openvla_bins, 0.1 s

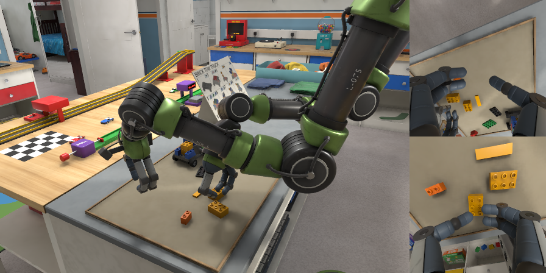R 35 157 800, 2 91 42, 65 -33 68, 14, tips 0 -16 130, 12 14 131, -12 15 131. L -160 120 744, 2 91 41, -57 -33 76, 36, tips 0 27 130, 12 -26 130, -12 -27 131. Base. Camera 533, -3 -91 -41

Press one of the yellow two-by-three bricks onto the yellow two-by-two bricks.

128 129 128 128 128 128 43 128 128 128 128 128 128 128 128 128 128 128 128 128 128 128 74 128 128 128 128 128 128 128 128 128 128 128 128
